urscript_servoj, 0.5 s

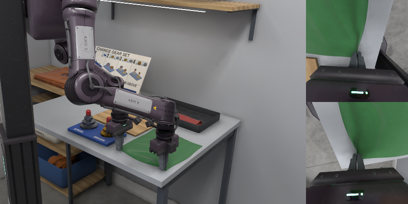R joints -11 23 -1 82 -48 -60 -56, 343 -312 14, 0 0 -100, 96 28 0, 2. L joints 13 -1 -68 66 -32 -69 30, 257 -109 14, 1 0 -100, -92 -39 -1, 3. Torso joints 946. Base. Camera -245 -1200 674, 48 80 -36, 87 -50 5
servoj([-0.1957, 0.4003, -0.0183, 1.4300, -0.8459, -1.0461, -0.9769]) # right
rq_move(250) # right
servoj([0.2228, -0.0257, -1.1901, 1.1468, -0.5511, -1.2007, 0.5316]) # left
rq_move(248) # left
set_torso([0.946])
set_base([0.000, 0.000, 0.0000])

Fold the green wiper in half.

servoj([-0.1169, 0.2934, 0.1225, 1.5120, -1.1250, -1.2363, -0.8425]) # right
rq_move(255) # right
servoj([0.1654, -0.0097, -0.9906, 1.3240, -0.7113, -1.3732, 0.5141]) # left
rq_move(255) # left
set_base([0.000, 0.000, 0.0001])
